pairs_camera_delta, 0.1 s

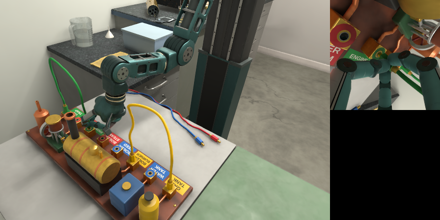R -254 47 752, -70 47 54, -64 -75 -18, 2, tips 0 0 143, 11 7 150, -12 7 150. Base. Camera 581, 5 -79 -61

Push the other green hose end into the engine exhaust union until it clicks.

position x=+0 y=+5 z=+5 rotation rx=+0.0 ry=+0.1 rz=-0.2 grip=+15 thumb thumb_x=+0 thumb_y=+0 thumb_z=+1 index index_x=-36 index_y=-14 index_z=-30 middle middle_x=+37 middle_y=-16 middle_z=-33 | base forward=+0 left=+0 turn_left=+0.0
